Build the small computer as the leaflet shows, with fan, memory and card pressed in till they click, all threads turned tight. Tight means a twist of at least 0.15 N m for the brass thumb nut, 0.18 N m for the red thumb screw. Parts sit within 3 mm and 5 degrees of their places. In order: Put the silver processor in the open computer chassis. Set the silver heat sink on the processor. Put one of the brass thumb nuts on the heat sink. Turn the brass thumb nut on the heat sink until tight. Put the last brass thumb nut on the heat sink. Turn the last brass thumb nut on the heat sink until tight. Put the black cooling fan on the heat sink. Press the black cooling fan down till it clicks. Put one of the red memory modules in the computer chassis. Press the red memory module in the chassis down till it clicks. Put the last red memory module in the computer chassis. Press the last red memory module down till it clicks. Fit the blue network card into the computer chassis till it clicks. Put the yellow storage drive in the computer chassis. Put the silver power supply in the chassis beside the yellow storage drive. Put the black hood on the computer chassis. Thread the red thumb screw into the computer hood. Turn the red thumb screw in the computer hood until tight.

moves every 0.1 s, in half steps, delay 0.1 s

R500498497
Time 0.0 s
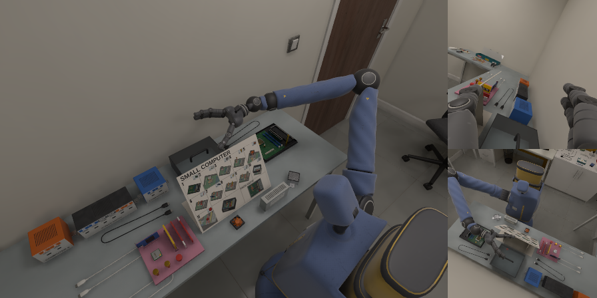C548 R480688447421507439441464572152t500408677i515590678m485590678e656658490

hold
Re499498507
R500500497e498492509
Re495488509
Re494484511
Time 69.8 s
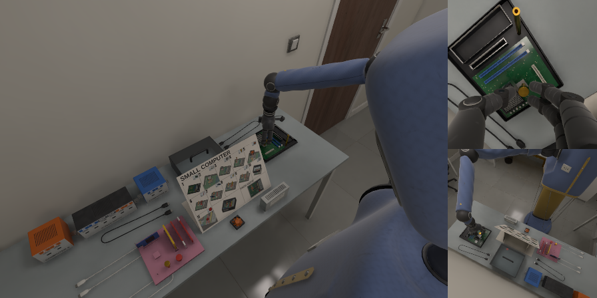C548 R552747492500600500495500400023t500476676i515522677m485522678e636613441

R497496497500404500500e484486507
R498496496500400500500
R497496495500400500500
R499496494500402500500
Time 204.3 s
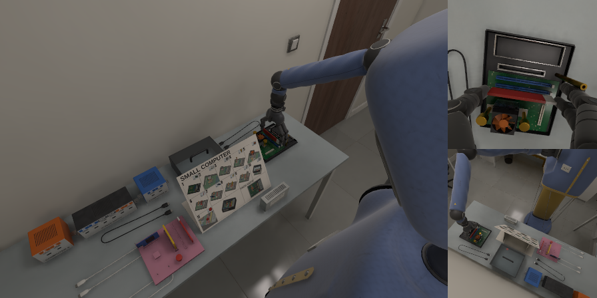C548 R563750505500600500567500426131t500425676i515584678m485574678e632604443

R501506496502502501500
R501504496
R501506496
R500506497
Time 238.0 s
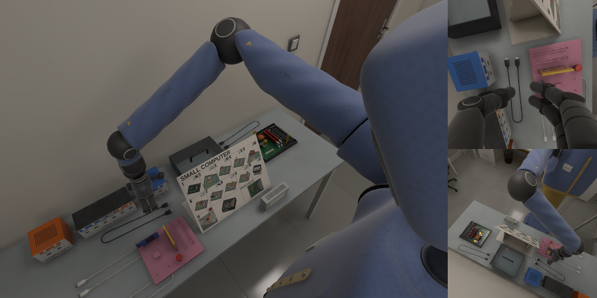C548 R419718373497600503541504409026t500475676i515523678m485523678e505575416

R480544407489472491500e443542456
R485560421491476492500e449554458
R490572448493484497500e463560470
R496574476496492499500
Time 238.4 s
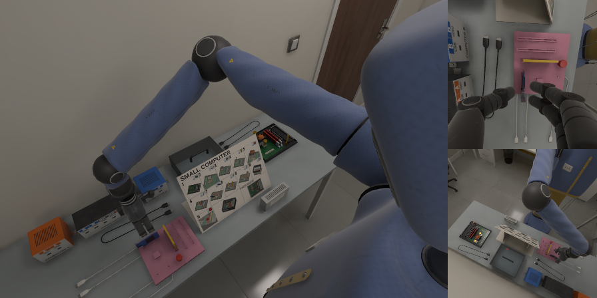C548 R416729354504600496558494419026t500475676i515523678m485523678e493582405

R499558494
R501542498
R500518497
R501504496
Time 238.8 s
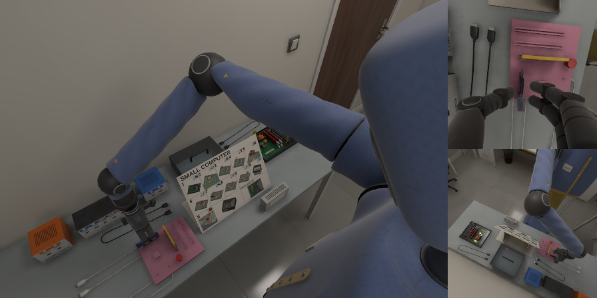C548 R415741352505600494559493420026t500475676i515523678m485523678e489592403

hold
hold
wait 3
R498498499
hold
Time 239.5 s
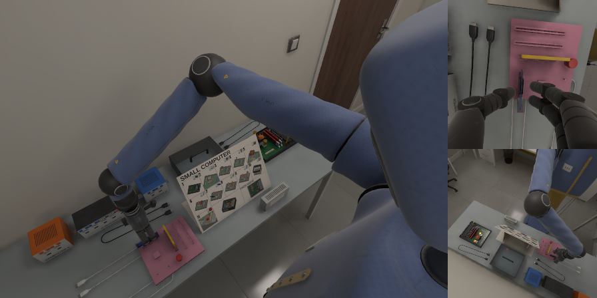C548 R415741352504600494559493420026t500475676i515523678m485523678e489593403

R501500498
hold
R500498497
R500498497
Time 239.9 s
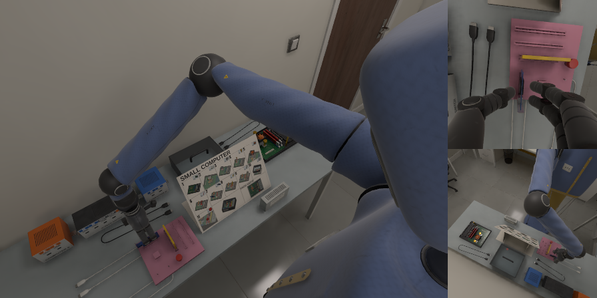C548 R415741353504600494559493420026t500475676i515523678m485523678e489593403

R501508496
R501520496
R501528496
R501530496
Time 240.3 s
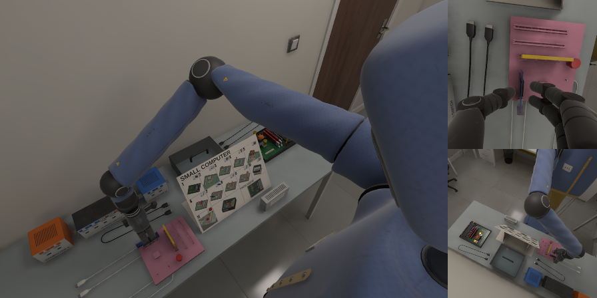C548 R415744352504600494559493420026t500475676i515523678m485523678e489595403

R501526496
R500518497
R501508498
hold
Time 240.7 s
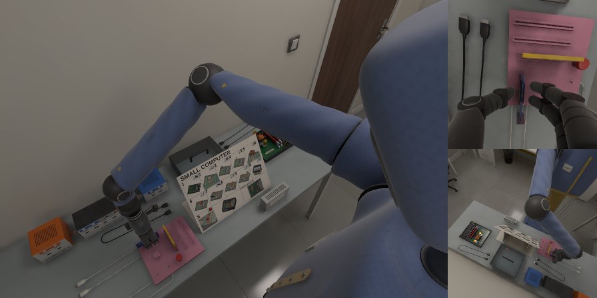C548 R415750352504600494559493420026t500475676i515523678m485523678e488600402

hold
R500498497
R500498497501500498500t500503500i500497500m500496500
Rt500504500i500496500m500495500
Rt500504500m500495500
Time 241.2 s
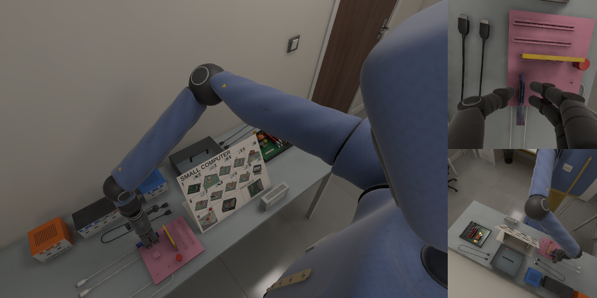C548 R416750352505600494559493420025t500475676i515523678m485523678e488600402

Rt500504500i500496500m500495500
Rt500504500i500496500m500495500
Rt500504500i500496500m500495500
Rt500504500i500496500m500495500
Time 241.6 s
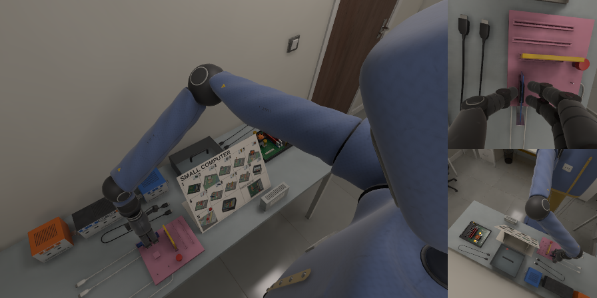C548 R416750352505600495559493420014t500481676i515518678m485516678e488600401

Rt500504500i500496500m500495500
Rt500504500i500496500m500495500
Rt500499500i500496500m500500499
Ri500496500m500500499
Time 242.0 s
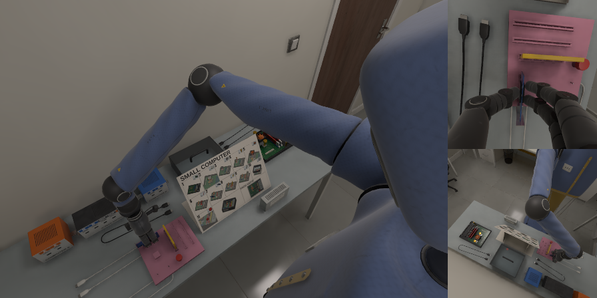C548 R416750352505600495559493420006t500484677i515514678m485513679e488600401

Rt500507497i500496498m500493497
Rt500521491i500488495m500484494
Rt500531484i500481490m500476489
Rt500532482i500477489m500475488
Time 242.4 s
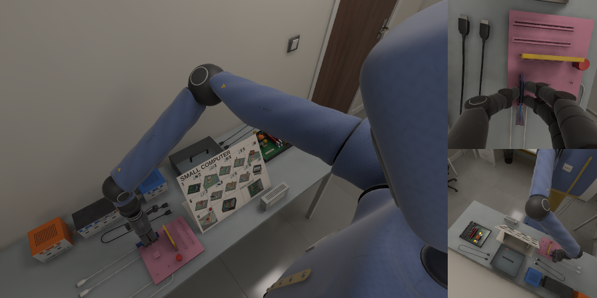C548 R416750352505600495559493420004t500485676i515512678m485511678e488600401

Ri500477488m500474487
hold
hold
R500478497
R500454500
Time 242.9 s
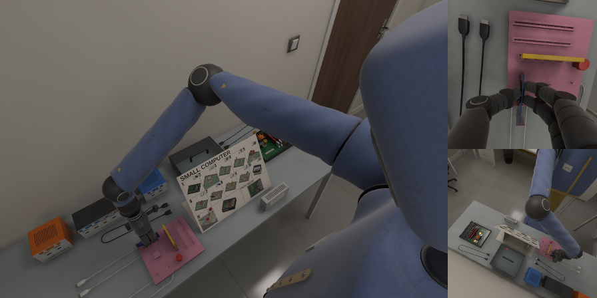C548 R416750352505600495559493420002t500486676i515512677m485511678e488600401

R501430508
R505418519
R511424547
R518442576
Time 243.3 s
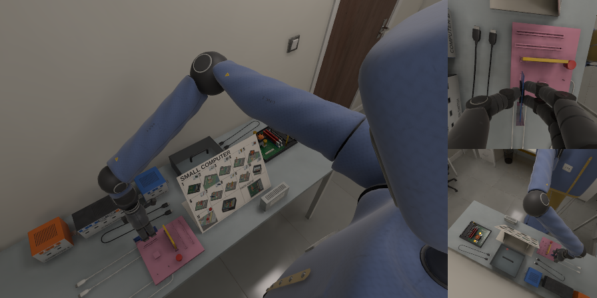C548 R416737354504600495559493420002t500486676i515512677m485511678e491591405

R518462595
R520476602e546478535
R525486603e545484534
R527490600e545490534
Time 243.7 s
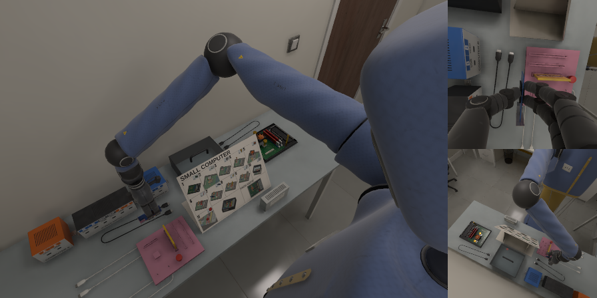C548 R420728374505600495559493420002t500486676i515512677m485511678e501582414

R530490599e543492532
R541498595e548496533
R550494594e553496536
R555494591e566510543
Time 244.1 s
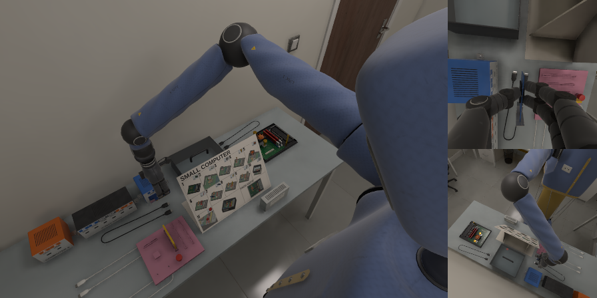C548 R426727397505600494559493420002t500486676i515512677m485511678e512580422

R559492586e573520546
R564494586
R568494581
R572494576e579520539
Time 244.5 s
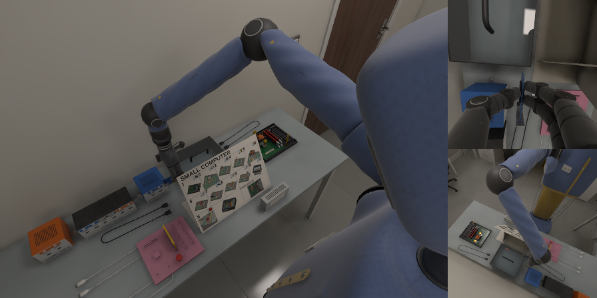C548 R437726415504600494559493420002t500486676i515512677m485511678e528581431

R574494573e581526537
R577496573e574510529
R577492570e569494523
R580492570e578510525
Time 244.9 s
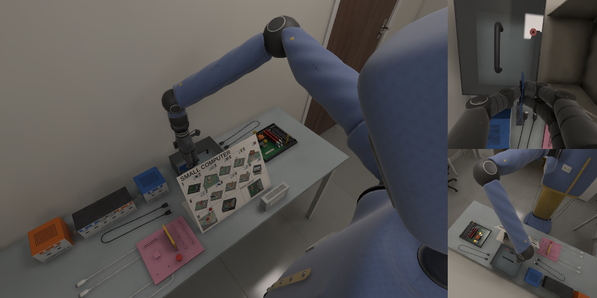C548 R453725433504600494559493420002t500486676i515512677m485511678e546583439

R579492567e585524525
R584494565e579518520
R586494565e571502514
R586492562e566494510
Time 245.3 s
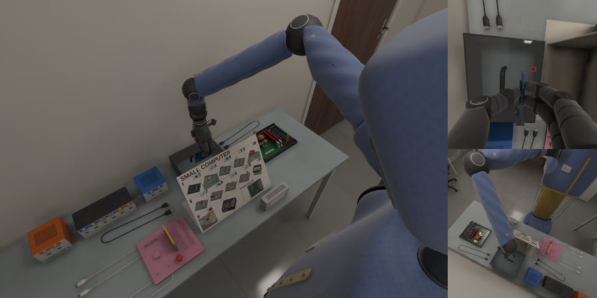C548 R471724449504600494559493420002t500486676i515512677m485511678e564584445

R587494558e581512512
R590492555e586528511
R595494551e585518507
R595494548500498500500e576502502
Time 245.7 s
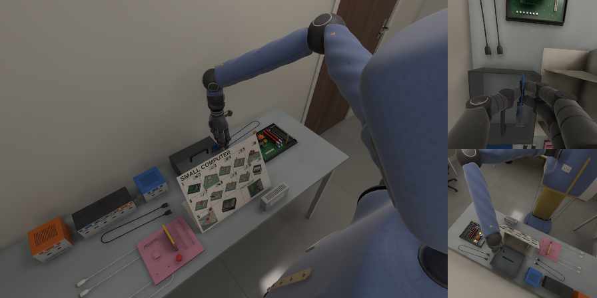C548 R492723465504600495559493420002t500486676i515512677m485511678e583586447

R595492541e575498499
R599492537e575498496
R603494529t500530484e578496493
R603494522e584508491
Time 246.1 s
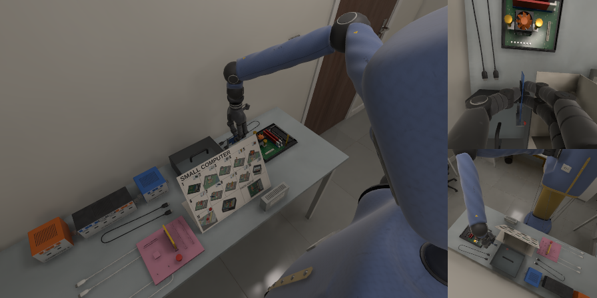C548 R514723475504600494560493420002t500486676i515512677m485511678e601585448

R605494513e595524487
R607498507e595528484
R607508505e586522483
R603518504e575514481
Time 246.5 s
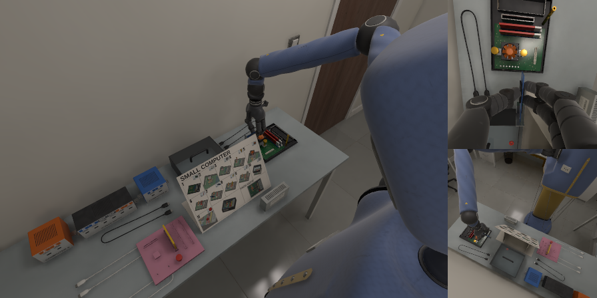C548 R537722480504600495560493420002t500486676i515512677m485511678e623588445

R590544503e557524484
R570562503
R541572500e513552497
R518572500e497556503
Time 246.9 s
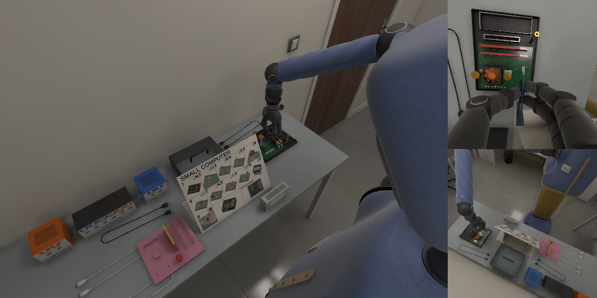C548 R556732482504600494560493420002t500486676i515512677m485511678e637592441

R505556497
R500536497
R498516496
R501502496
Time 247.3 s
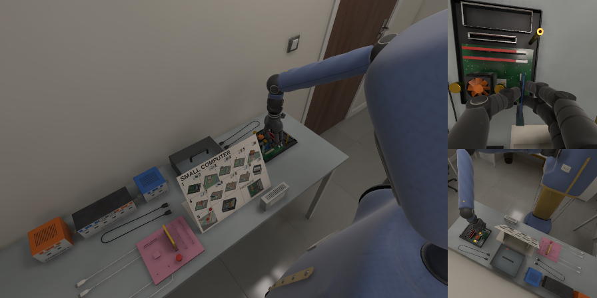C548 R559744482504600494560493420002t500486676i515512677m485511678e636600442

Rt500529484m500473486
hold
hold
hold
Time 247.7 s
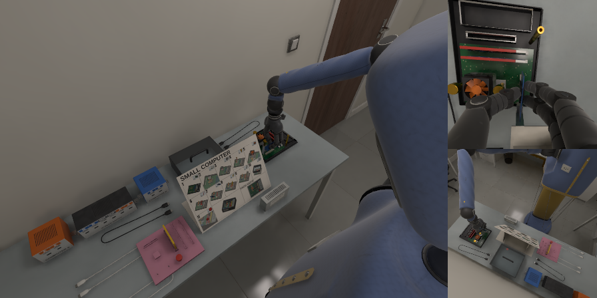C548 R559746482504600495560493420002t500486676i515511677m485511678e636601442

hold
R498494496
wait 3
R500498497
R503502497497498500500
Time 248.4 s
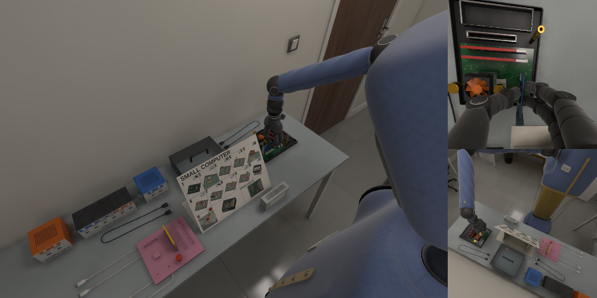C548 R559746482504600495560493420002t500486676i515511677m485511678e636600442

R504504498
R503504500
R501502498
R500504497
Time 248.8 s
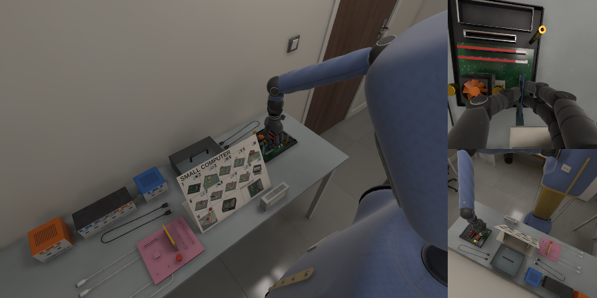C548 R559747482504600493561492421002t500486676i515511677m485511678e635601442

R498506496
R498506496
R500504497
hold
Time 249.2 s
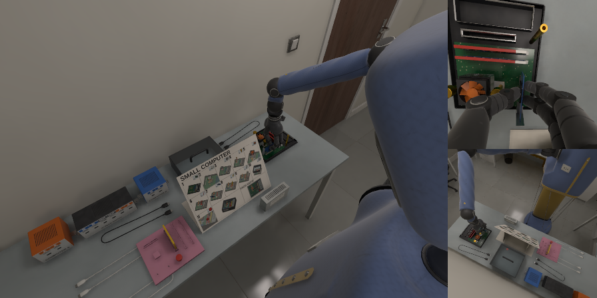C548 R560749482504600493561492421002t500486676i515511677m485511678e635602442

R500496497
hold
hold
hold
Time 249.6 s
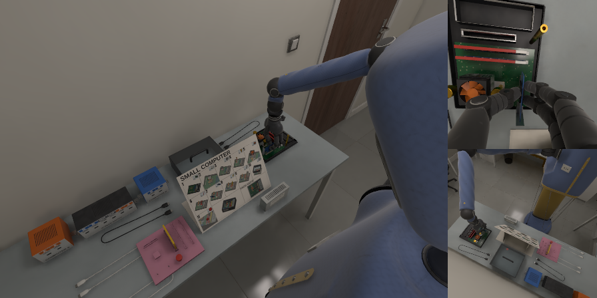C548 R560749482504600493561492421002t500486676i515511677m485511678e635602442

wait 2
R498498496
R498500496
R498504496
R498512496
R498518496
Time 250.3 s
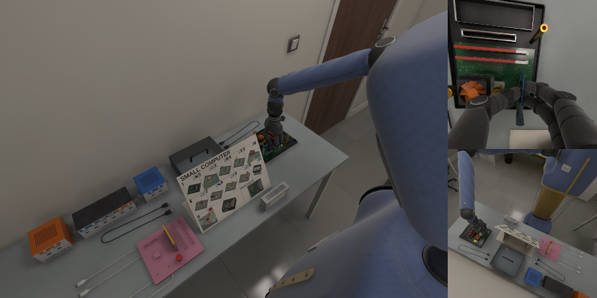C548 R559749482504600493561492421002t500487676i515512677m485511677e635602442

R498524496t500530483m500475488
R499530494
R501532496
R499532494
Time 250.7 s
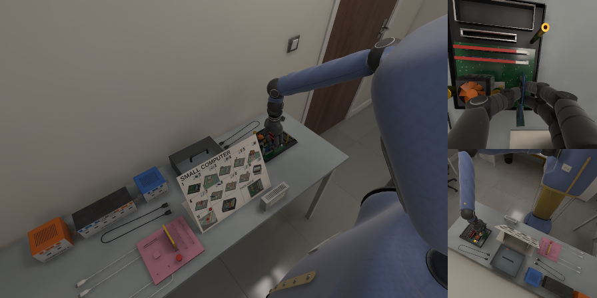C548 R559750482504600494561493421002t500488675i515512676m485512677e634603442

hold
hold
R501522493
R501510493
R499502494
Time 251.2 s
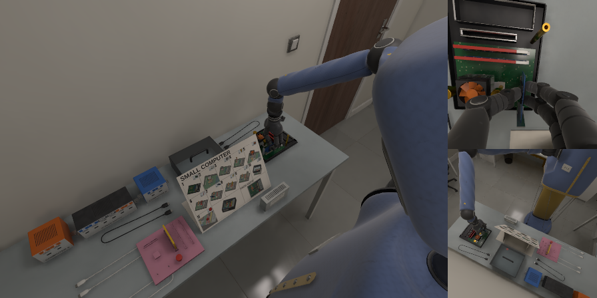C548 R559750482504600493561492421002t500488674i515513676m485512677e634603442

R499496494500500500500
R498494493
hold
hold
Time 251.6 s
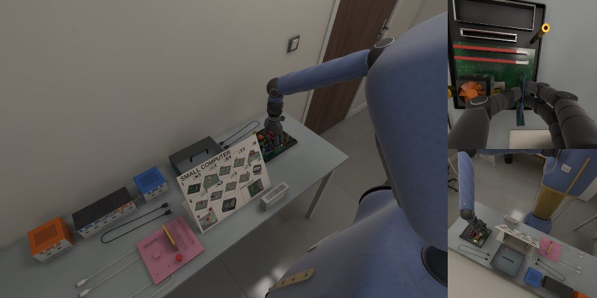C548 R559750482504600493561492421002t500488675i515513677m485512677e635603442

R501494496
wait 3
Rt500526486i500480491m500478490
Rt500511495i500492497m500490496
Rt500499500i500501500m500501500
Rt500498500i500502500m500502500
Rt500498500i500503500m500503500
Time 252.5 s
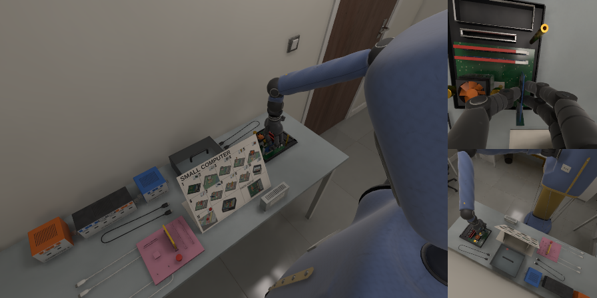C548 R560749482504600493561492421003t500486676i515512677m485512678e635603442

hold
hold
Rt500500499
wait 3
R498474496t500498500i500502500m500503500
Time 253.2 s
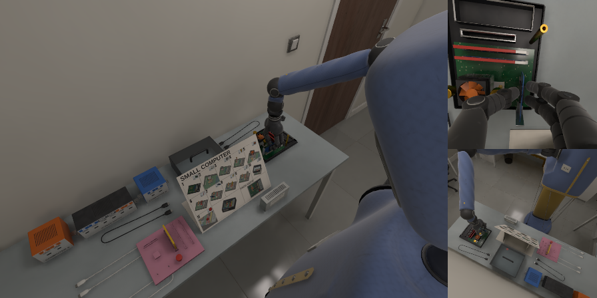C548 R560749482504600493561492421010t500483675i515516677m485515678e635603442

R498450493t500494501i500505500m500507500
R497426482500502500500t500494501i500506501m500507500
R495414465500506500500
R492426437502512501500
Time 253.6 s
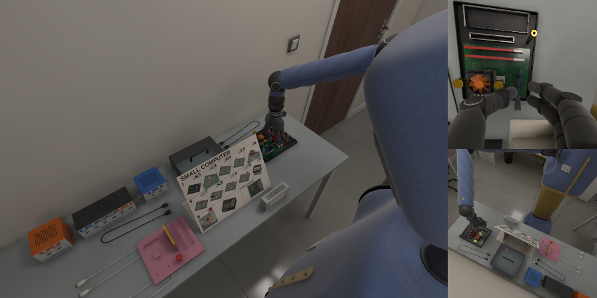C548 R559738479504600493560492420020t500478676i515520678m485521678e639599440

R492448411502516501500
R491468397502518501500i500501500
R489482393502518501500
R486492391502520501500
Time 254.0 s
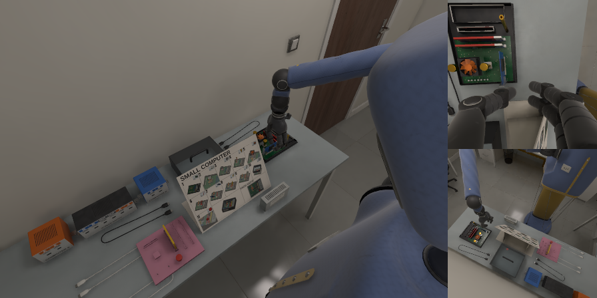C548 R558728461502600496550495414023t500477676i515522678m485522678e650596436

R480496391502522501500
R473496393502524501500
R466494395502524501500
R457496398500526503500
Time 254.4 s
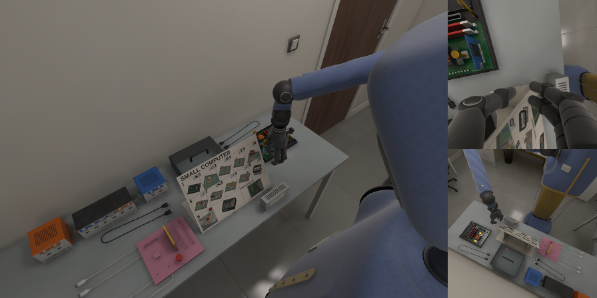C548 R553727438500600498535498406023t500477676i515522678m485522678e653598435

R450496403502526504500e457490522
R445496406502526504500e443486526
R439494410502528504500e437502526
R437496410502528504500e428510529
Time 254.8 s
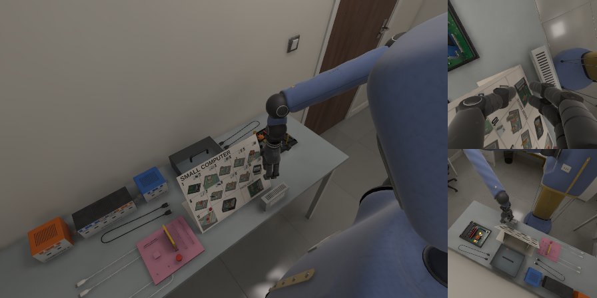C548 R543726417497600500515501401023t500477676i515522678m485522678e643597439

R434494413502528504500e416512527
R429494416501530506500e409508527
R428496418501530506500
R426496419501530506500
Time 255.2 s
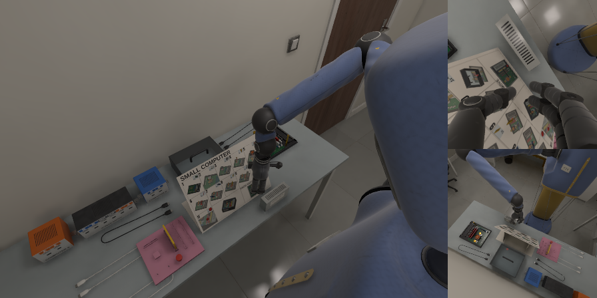C548 R528726398494600503493503400023t500477676i515522678m485522678e621599445

R425496421501530506500e385512515
R421494423502528507500
R421494426502528507500
R419494429501528506500
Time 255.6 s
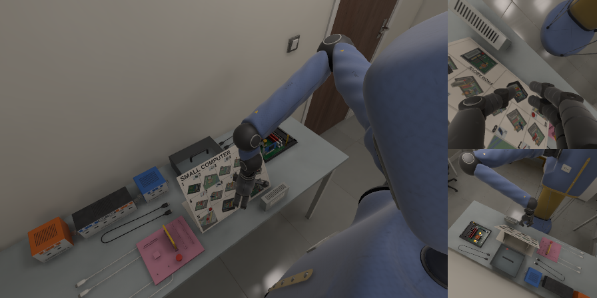C548 R511725382491599506471503404023t500477676i515522678m485522678e593602448

R416496432501528506500e372508489
R412496437501528506500e371502481
R410494440501528506500e379508474
R408494446499526507500e393508470
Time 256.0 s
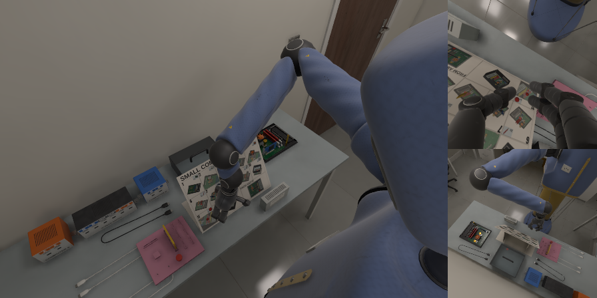C548 R495725369489599509453502412023t500477676i515522678m485522678e561603445

R404496453501524508500e398500466
R401496461501524508500e393468460
R396494470501522506500e400462458
R397500478501520506500e425494465
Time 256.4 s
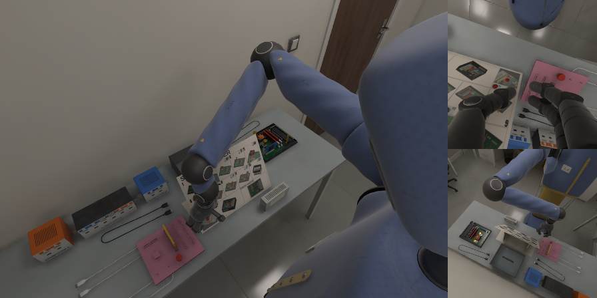C548 R471724358486598512435500424023t500477676i515522678m485522678e535601436

R396500482499520507500e440506469
R398510486499518507500
R402516487501516506500
R419530488501514506500
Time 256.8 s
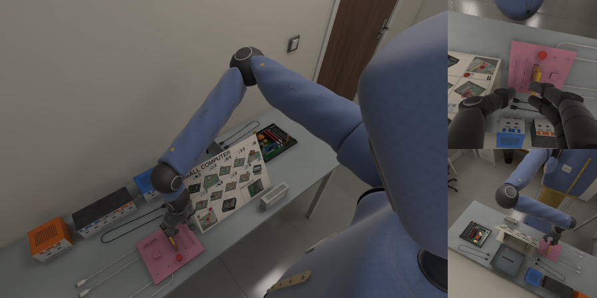C548 R448726354484598513425497434023t500477676i515522678m485522678e518600427

R441542491501510506500
R467542496
R488536498500502503500
R498520499
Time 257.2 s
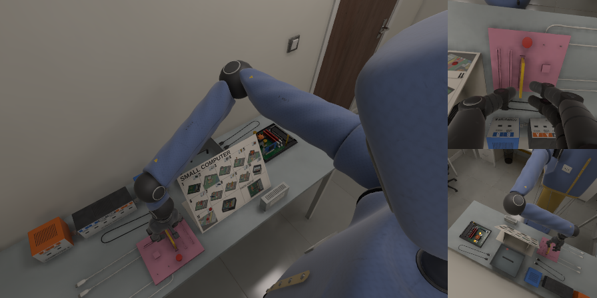C548 R437735353483598514421495439023t500477676i515522678m485522678e510608421

Re502500501
hold
hold
hold
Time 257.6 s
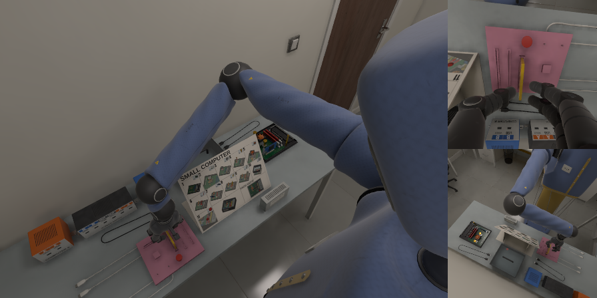C548 R436736353482597514421495440023t500477676i515522678m485522678e509609420

hold
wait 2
R503498497
hold
hold
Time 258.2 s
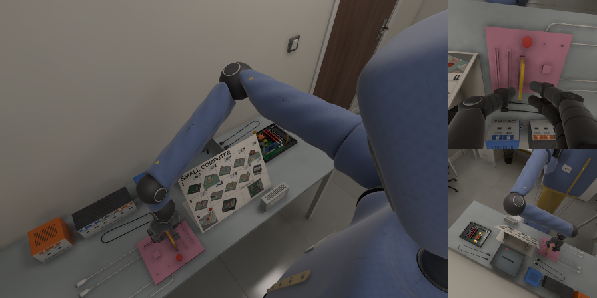C548 R437736353482597514421494439023t500477676i515522678m485522678e510609421

hold
R498512499
R498524499
R500534497
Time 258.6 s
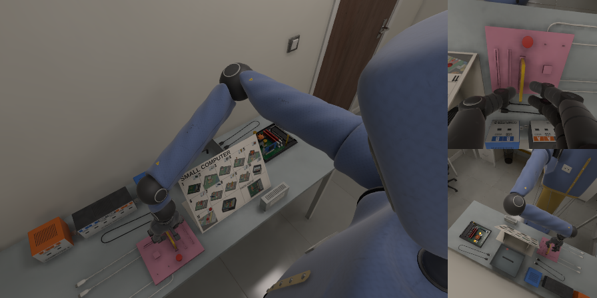C548 R437738353482597514421495439023t500477676i515522678m485522678e510610421

R501536498
R501530498
R500520497
R500510497
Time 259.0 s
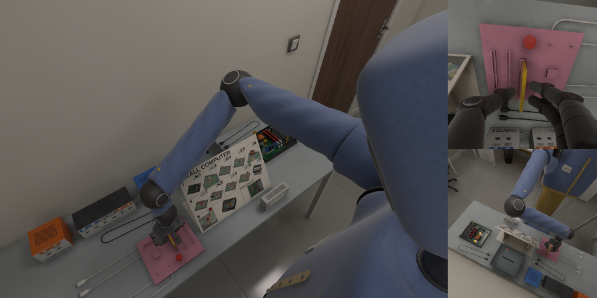C548 R437746353483597514421495440023t500477676i515522678m485522678e510616420

hold
hold
hold
R500496497501500498500t500504500i500495500m500495500
hold
